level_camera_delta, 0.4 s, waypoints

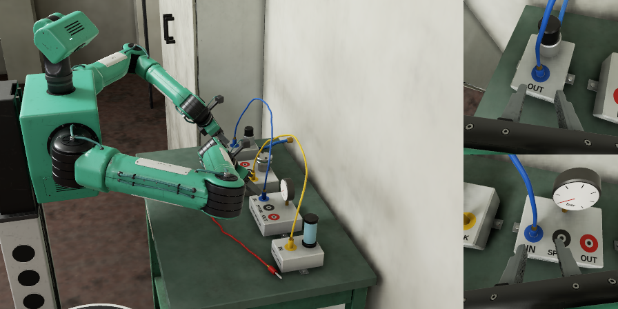R 70 1001 1603, 62 76 19, 51 -21 -84, 42. L -34 1000 1979, 51 77 38, 40 18 -90, 42. Base. Camera 1103, 0 48 88, 100 0 0

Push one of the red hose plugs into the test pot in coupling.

R486486455463471515500 L447486463507528537500 B500500500
